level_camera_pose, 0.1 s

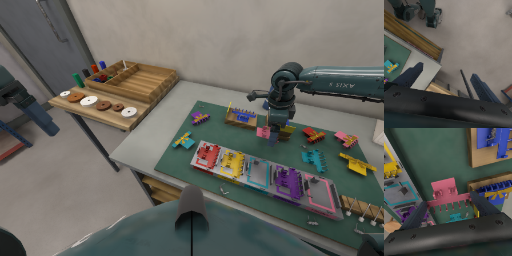R 289 385 354, 17 98 -6, 37 -1 93, 99. L -343 208 199, 0 100 0, -100 0 0, 110. Base. Head 0 46. Camera 1313, 0 72 70, 100 0 0
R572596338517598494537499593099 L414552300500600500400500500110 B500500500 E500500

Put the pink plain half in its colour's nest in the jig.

R574594335517598494537499593092
